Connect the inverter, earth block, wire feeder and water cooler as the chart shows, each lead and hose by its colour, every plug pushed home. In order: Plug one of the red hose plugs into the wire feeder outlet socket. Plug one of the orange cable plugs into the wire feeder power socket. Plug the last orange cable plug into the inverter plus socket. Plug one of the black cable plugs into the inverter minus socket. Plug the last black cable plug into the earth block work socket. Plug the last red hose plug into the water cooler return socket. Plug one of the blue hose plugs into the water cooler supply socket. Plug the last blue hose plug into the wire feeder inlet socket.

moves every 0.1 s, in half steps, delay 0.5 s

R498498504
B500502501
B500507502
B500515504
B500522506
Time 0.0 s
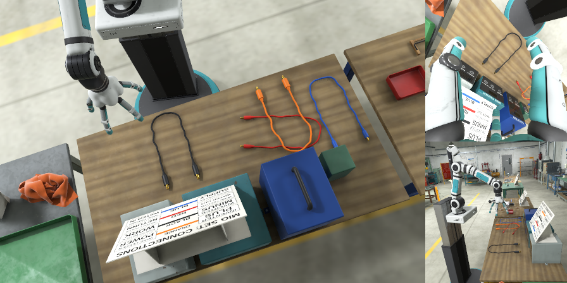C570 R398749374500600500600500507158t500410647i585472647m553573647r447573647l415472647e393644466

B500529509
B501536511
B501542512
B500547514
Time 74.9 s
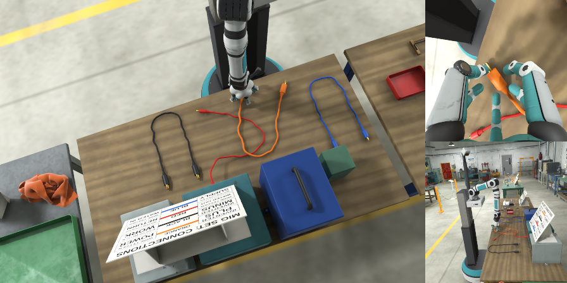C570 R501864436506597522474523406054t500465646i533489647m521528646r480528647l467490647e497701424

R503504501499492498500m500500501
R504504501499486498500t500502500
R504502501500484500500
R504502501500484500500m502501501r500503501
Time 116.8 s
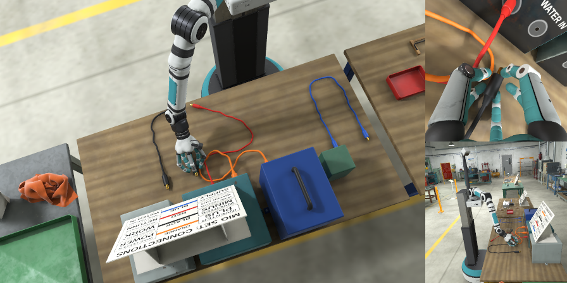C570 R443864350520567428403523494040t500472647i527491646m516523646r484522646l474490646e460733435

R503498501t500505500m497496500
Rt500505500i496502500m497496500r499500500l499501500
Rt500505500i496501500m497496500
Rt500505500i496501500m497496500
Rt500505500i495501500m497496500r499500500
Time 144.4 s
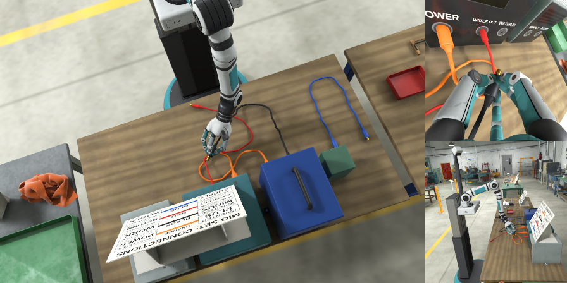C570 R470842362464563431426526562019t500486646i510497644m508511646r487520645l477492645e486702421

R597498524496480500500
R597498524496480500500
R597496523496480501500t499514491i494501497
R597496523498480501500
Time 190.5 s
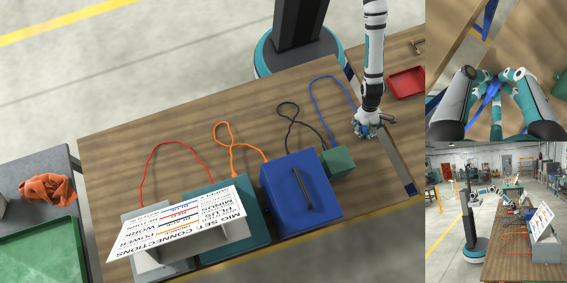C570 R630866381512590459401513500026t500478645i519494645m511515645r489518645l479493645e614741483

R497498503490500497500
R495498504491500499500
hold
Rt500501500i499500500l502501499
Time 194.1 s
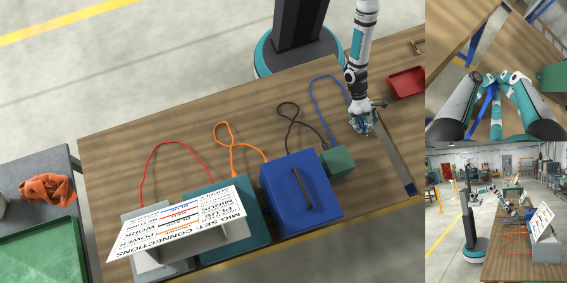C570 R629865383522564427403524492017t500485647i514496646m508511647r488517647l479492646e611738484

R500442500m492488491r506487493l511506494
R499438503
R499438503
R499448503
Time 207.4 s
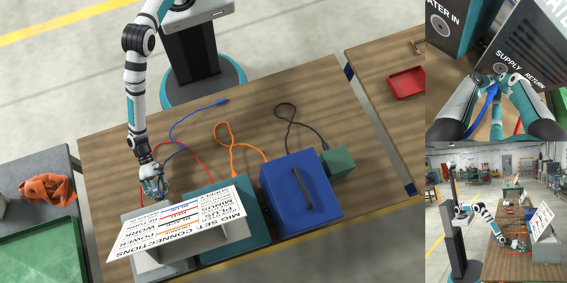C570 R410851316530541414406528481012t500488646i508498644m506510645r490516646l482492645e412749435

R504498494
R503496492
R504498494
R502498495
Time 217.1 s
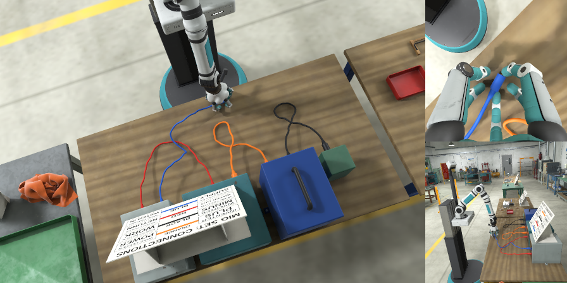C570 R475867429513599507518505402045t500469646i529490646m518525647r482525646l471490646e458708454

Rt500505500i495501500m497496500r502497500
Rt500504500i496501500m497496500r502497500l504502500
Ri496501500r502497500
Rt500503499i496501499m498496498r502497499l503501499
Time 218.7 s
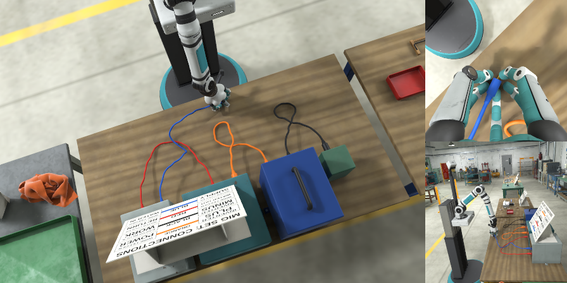C570 R475866429529594516519511402029t500477647i522493647m513518647r488518646l479493646e451710450

R490500497519500465500
R493500498517500468500
R496500501511500479500
R499500503r498501500
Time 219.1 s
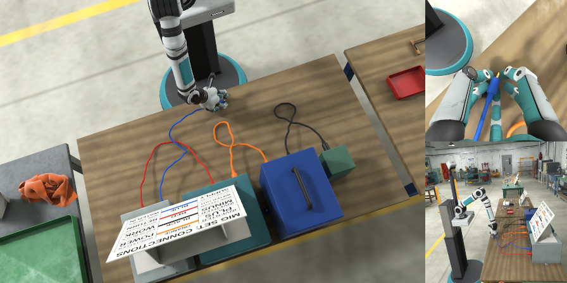C570 R474865429551581527523518404030t500477647i522493647m513518647r487519647l478493647e441718444

hold
hold
Rt500503500i496501500m498497500r502497500l503501500
Rt500505500i495501500m497496500r503496500l505502500
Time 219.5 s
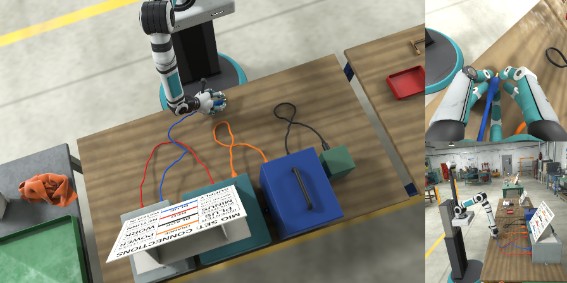C570 R473865428567565536527524407030t500477647i522493647m513518647r487518647l478493647e433727438

Rt500505500i495502500m497496500l505502500
Rt500505500i494502500m497495500r499500500l500501500
Rt500505500i495502500m497495500l499501499
Rt500505500i494502499m497495499
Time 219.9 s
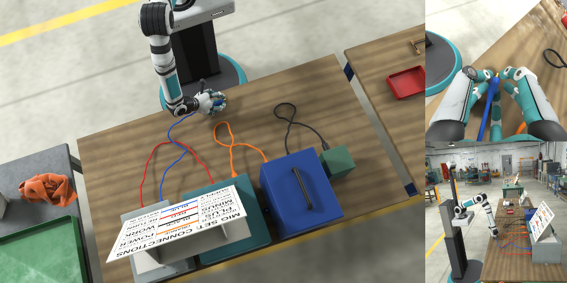C570 R473865428567564536527524407029t500477647i522493647m513518647r487518647l478493647e433728438

Rt500505500i494502499m496495499
Rt500505500i494502500m496496500
Rt500500499m499500500
Rt500500499i494502500m500500499
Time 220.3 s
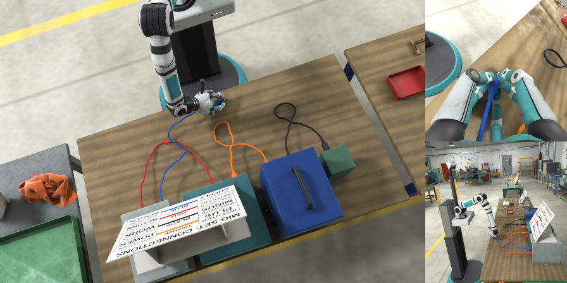C570 R473865428568564536527524407020t500484647i515495647m510513647r488518647l480493647e433728438

Rt500503499i492502501m498496498r501498499l501501499
Rt500509496i490503493m493489494r505491495l509503495
R498496501t500514493i483506486m489483489r510485491l517506491
R498490501t500516490i478507480m487480485r513481487l521508487
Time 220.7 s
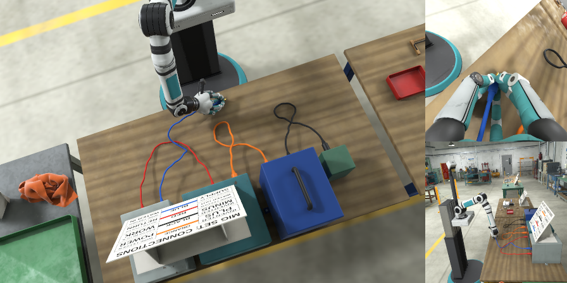C570 R473865428567564536527524407016t500487647i511497648m507511648r488518647l480493647e433728438

R499480503t500511494i485504488m492486490r508488492l514507492
R499470503i486504490r507488493
R499460503r506488493
R499448503
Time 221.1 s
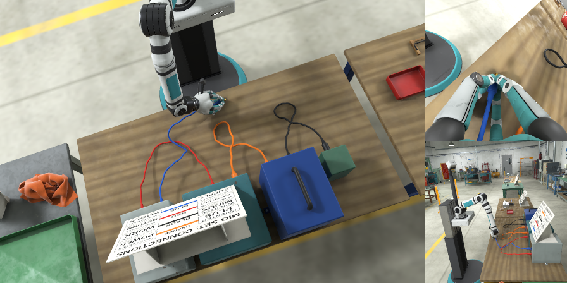C570 R473865428567564536527524407011t500489646i508498648m505509647r489516646l481492646e433728438

R501440502
R501438502l513508493
R498444501
R499454503r505487493
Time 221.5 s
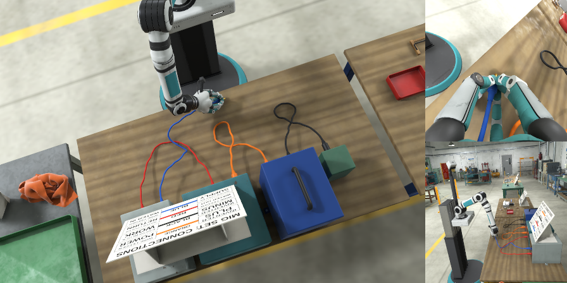C570 R473859428567564536527524407010t500490646i508498647m505509646r490517646l482492646e433723441

R499468503
Rl513509492
R500496500
Rr504487493
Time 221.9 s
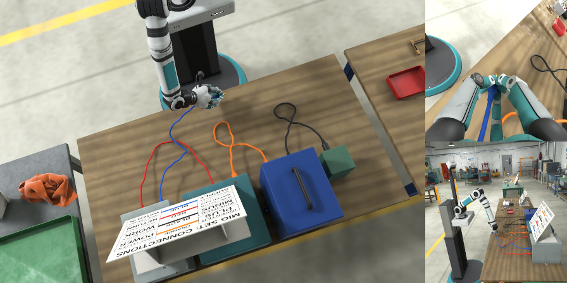C570 R473846428567564536527524407010t500490646i508498647m505509646r490517646l481492646e434713447

Rm492485490
R497500497499504498500
R487500477500514496500
R476498454503526492500r504486493
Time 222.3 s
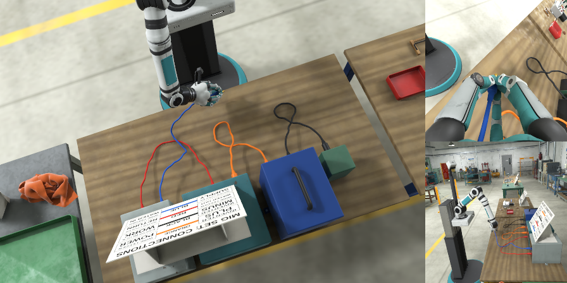C570 R473842428567564536527524407010t500490646i508498647m505509646r490516646l481492646e434710450

R467498438502536489500
R464500430501542487500l513510492
R465498426503544486500i485504489m491485490l514510492
R463498422503546486500i486504490m492486490l513510492
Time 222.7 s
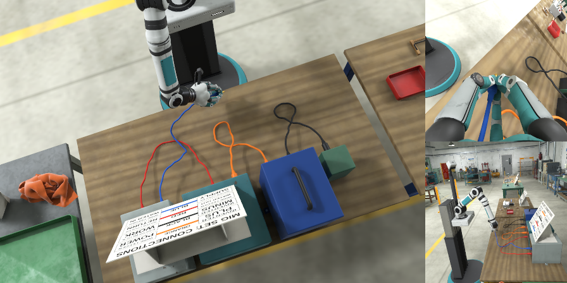C570 R472842426570563533523524406010t500490646i508498647m505509646r490516646l481492646e432711449

R463500422501546487500t500511493i484505488m491484489r505485492l515511491
R464500424503546486500t500513493i482505487m490482487r506483491l517511490
R465498421503546486500t500514491i480506485m489481485r507481489l519512488
R465498421503548486500
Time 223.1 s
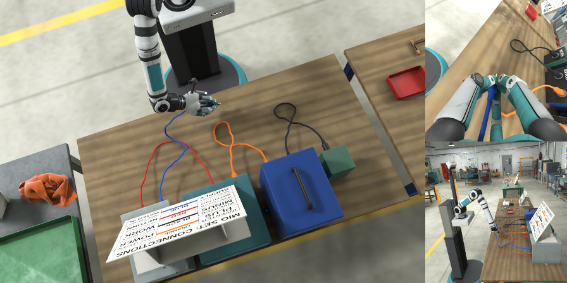C570 R466842410582555513497526403010t500490646i508498647m504509646r490516646l481492646e424716447

R466500423503548486500m489480485l518512488
R466498423501546487500
R466498423501546487500l518513488
R468500422503548486500
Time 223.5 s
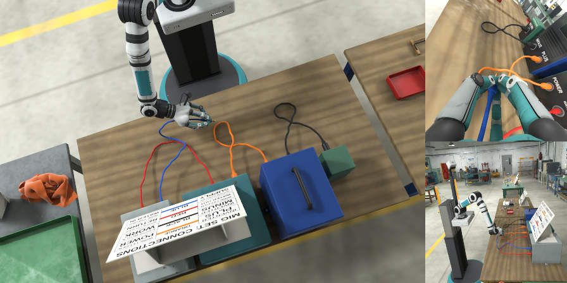C570 R458842391587547485468530410010t500491646i507499646m504509646r489516646l481492646e417721445

R467500420503548486500
R470500422504546488500m490480485
R472500421502546489500
R476504421501548487500
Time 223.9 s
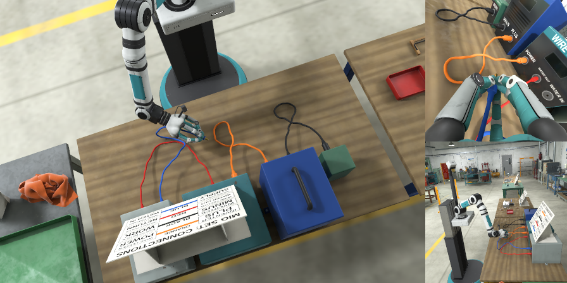C570 R451842373581539457443537427010t500491645i507499646m504509646r489516646l481492646e414726443

R483510423503546486500r506481490
R495516425504544488500l518514488
R505524434502542489500m490479485
R513528444501536491500r506481489
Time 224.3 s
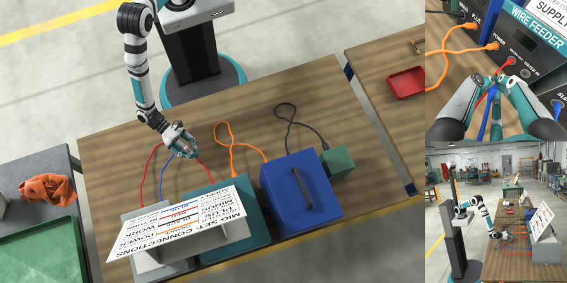C570 R444842354566533432426545451010t500491645i507499646m504509646r489516646l481492646e415730440

R516526453500522496500t500513492
R514520465501512497500
R509510484l517514488
Rm491479485
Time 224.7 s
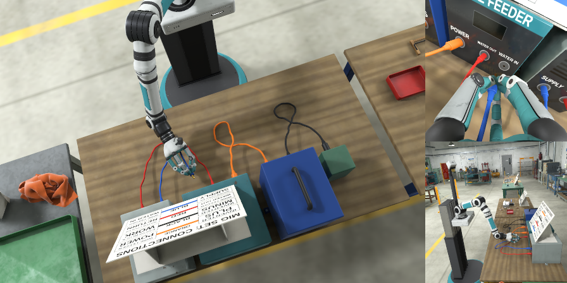C570 R441846337544530415419554477010t500491645i507499646m504509646r489517646l481493646e422736436

Rt500509495i486503491m494483490r502485493l511513492
hold
Rm492486491r504484492l514512491
hold
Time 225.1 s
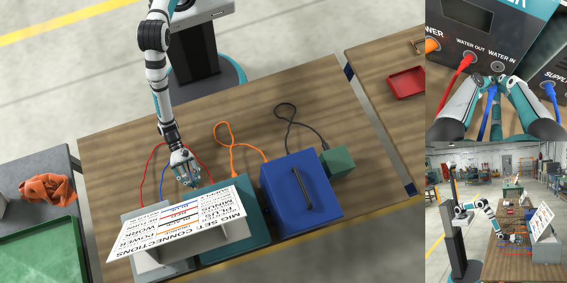C570 R443851329535530411419557487010t500491645i507499646m504509646r489517646l481493646e427742433

hold
Rm493485490r504484492l514512491
hold
R501496502
hold
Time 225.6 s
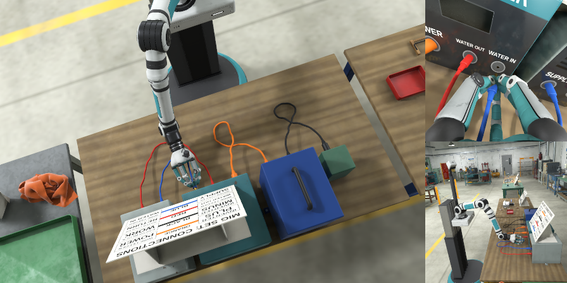C570 R443850329535530411419557487011t500491646i507499646m504510647r489517647l481493647e428742433

R501498502
hold
hold
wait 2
Rl514513491
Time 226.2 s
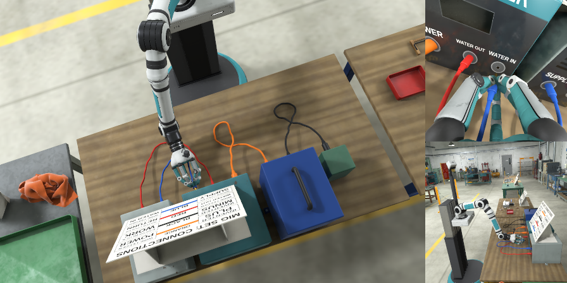C570 R443850329535530411419557487011t500491646i507499646m504510647r489517647l481493647e428742433

Rm494484490
R501496497
R503496490503500501500r503485493
R504496488503500503500m492486491r504484492l515512490
R503496486503500503500
R504496488503500501500m493485490l514512490
R504496488
R503498490
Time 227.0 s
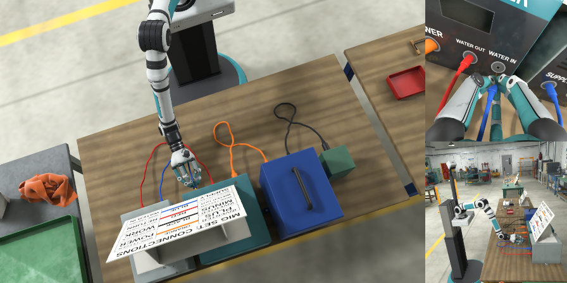C570 R444850329535530411419557487011t500491646i507499646m504509647r489517647l480493647e428742433

R502498493l514512491
R502496493
R502496493
R502498493
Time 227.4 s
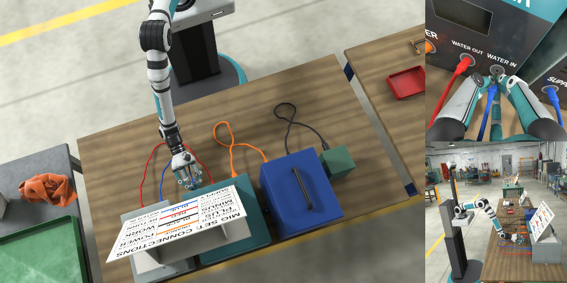C570 R444850325535533412418556488011t500491646i507499646m504510647r488517647l480493647e429742433

R502498493
R503498492
R503496490
R505496490t500511494i484504489m492483489l516513490
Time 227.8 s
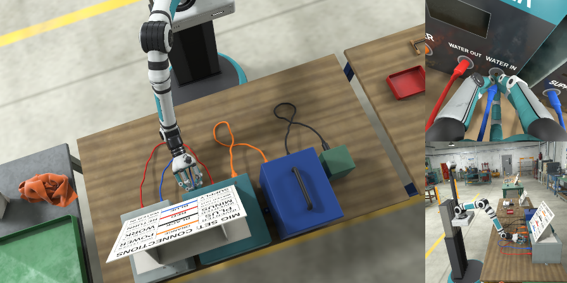C570 R445850323535533412418556488011t500491646i507499646m504510647r488517647l480493647e429743433

R505498490t500512493i482504487m491482487r506482490l518513488
R504498488t500513492i480505486m490480486r507480489l519514487
R505496485
R506496483
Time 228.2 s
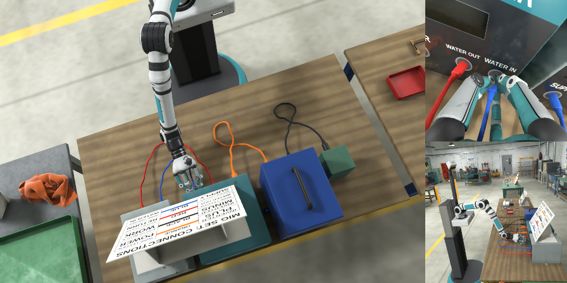C570 R445850322535533412418556488011t500491646i507499646m504510646r488517647l480493647e430744432

R507496480l519513488
R506496483
Rm490481486r513482488l521507488
R503496490
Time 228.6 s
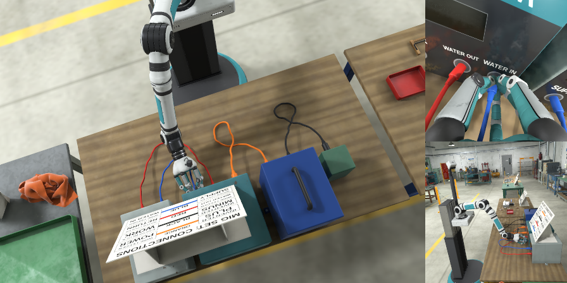C570 R446850320535533412418556489010t500491645i507499646m503510646r488516647l480493646e430745432

R502496499
R500496504
R498496507
R498496507r511482488l520509488
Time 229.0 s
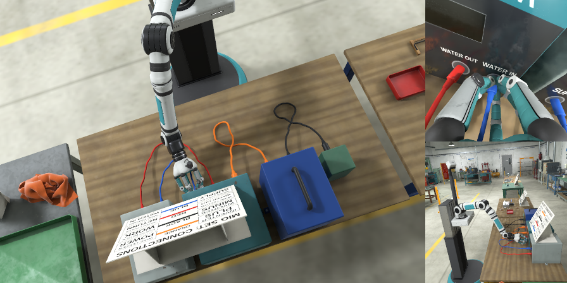C570 R446850319535533412418556489010t500492645i507500646m503510646r488516646l480493646e430746432

R500496506500500500500t500509495i487503491m493486491r508487492l514507492
Rt500510494i485503490m492484489r509486491l516508491
Rt500512493i483504488m491482487r510484489l518508489
Rt500513492i481504486m490481486r511483488l519509488
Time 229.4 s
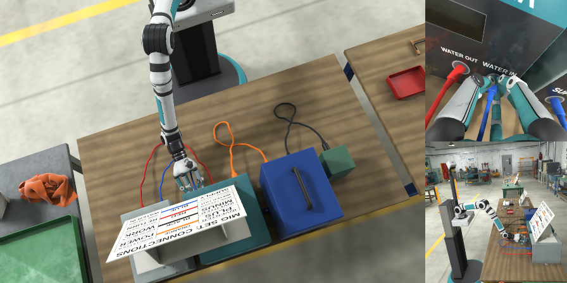C570 R446850319535533412418556489010t500491645i507499646m503510646r489516646l481492646e430745432

R498498507t500506496i491502494m495491494r505491495l510504495
Rt500499500i501500500m500500501r500500501l500500501
R499498509m500501500r500501500l499500500
Rt500499500m500501500r500501500
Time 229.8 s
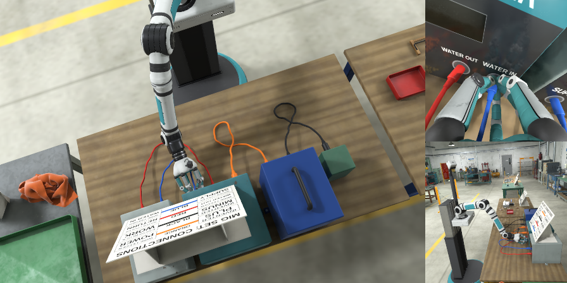C570 R446850319534533412418556489010t500491646i507499646m503510646r489516647l481492646e430745432

R500498504i500500499m501500499r499500499l499500499
Rt500499499i501499499m501500499r499500499l499500499
Rt500495500i505498499m504503499r496503499l495499499
Rt500489501i511495500m508507500r494506499l492498500
Rt500488501i513494501m509508500r493507499l491498500
Rr496504500l494499500
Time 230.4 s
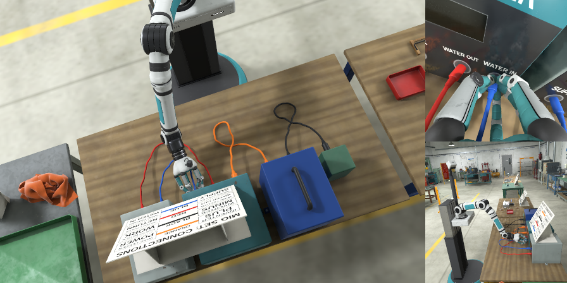C570 R446850320535533412418556489015t500489646i509499647m504512648r488519648l479491647e430745432

Rm504503500r499501501l498501500
Rl501501500
R498498507t500499500r502498500l502501500
R496496517r502497500l503501500
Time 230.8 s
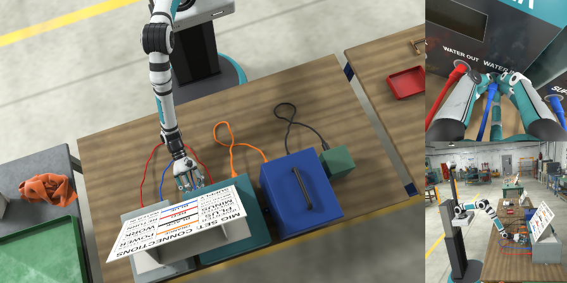C570 R446850320535533412418556489027t500482646i515496646m509516646r484522646l474490646e430745432

R490492530r502497500l503501500
R486490542r502497500l503501500
R482480548r502498500l503501500
R480470553l503501500
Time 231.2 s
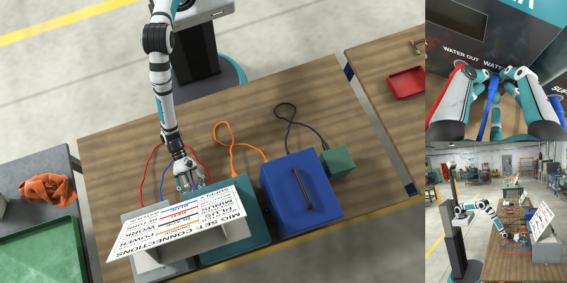C570 R446850320535533412418556489037t500476647i523493647m514520647r482525647l471490646e430744432

R479456555
R478450554
R480448548
R481454544
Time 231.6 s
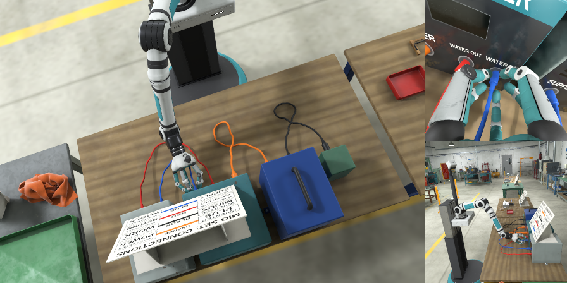C570 R444849327534533412418556489035t500475647i524493647m514520647r484521647l474491646e428739434

R486468529
R494486513
hold
R500498500
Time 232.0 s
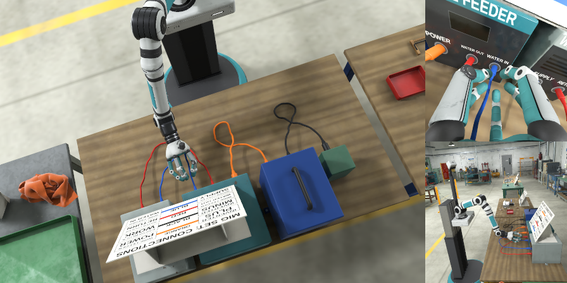C570 R439839338534533412418556489034t500475647i524493647m514520647r485521647l476492646e425726440

hold
hold
hold
R485478517t500499500i501499500m501501500l499500500
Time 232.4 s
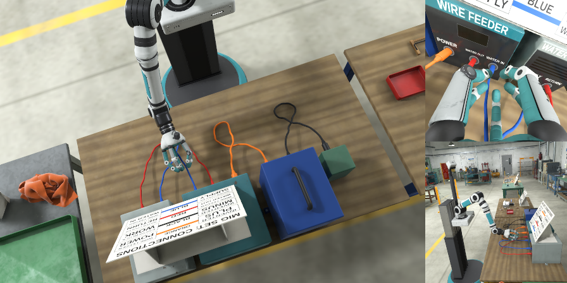C570 R436834343534533412418556489034t500475647i524493647m514520647r485521647l476492646e423722443

R468456534t500495500i505498500m503504500r497503500l496499500
R454446548t500492500i508497500m505506500r495506500l492498500
R447448557t500490500i510497500m507508500r494509500l490497500
R438458562t500489500i511496500m507509500r493510500l489496500
R432468569t500489500i511496500m507510500r493510500l488496500
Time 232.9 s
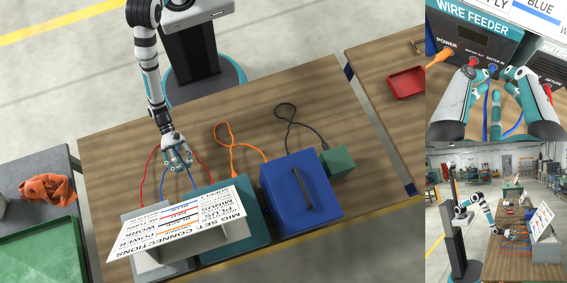C570 R436834343535533412418556489034t500475647i524493647m514520647r485521647l476492646e423720444

R429476572t500491500i510497500m506509500r494508500l490497500
R429480570m504506500
R435486566m502503500
R441488559
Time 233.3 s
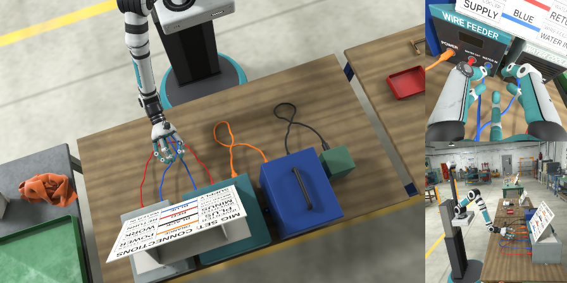C570 R425823354534533412418556489051t500466647i532490647m519526646r480527647l469490646e416710453

R451488551
R460490541
R477494524
R493498509
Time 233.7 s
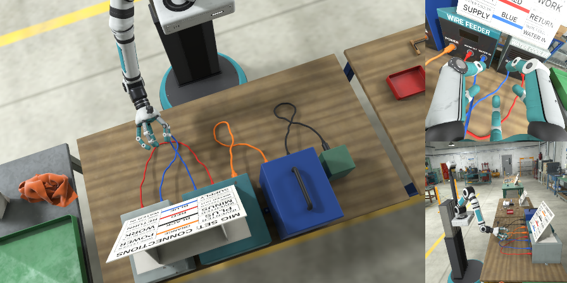C570 R410818369534533412418556489073t500456647i542486647m526536647r474536647l458487646e407705462

hold
hold
hold
hold
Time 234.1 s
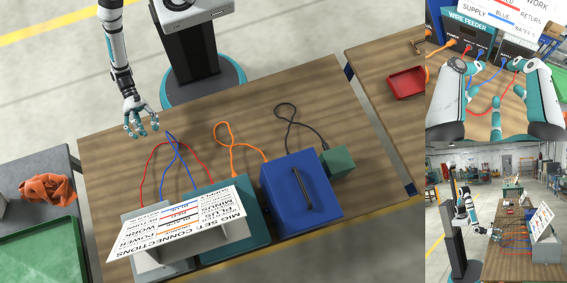C570 R400816378534533412418556489074t500455647i543486647m526536647r474536647l457486646e402703468

hold
hold
hold
hold
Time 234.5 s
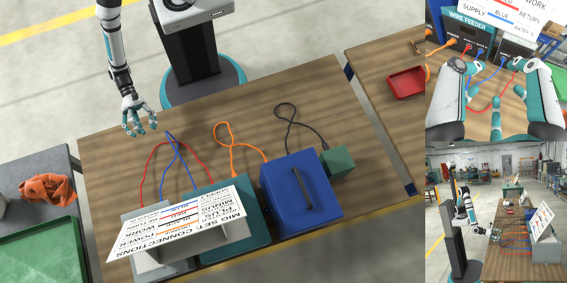C570 R400817379535533412418556489074t500455647i543486647m526536647r474536647l457486646e402703468

hold
hold
hold
hold
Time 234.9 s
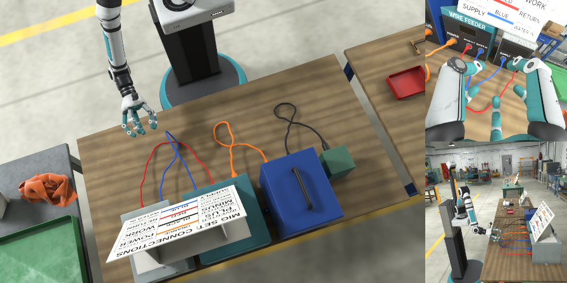C570 R400817379535533412418556489074t500455647i543486647m526536647r474536647l457486646e402703468

hold
hold
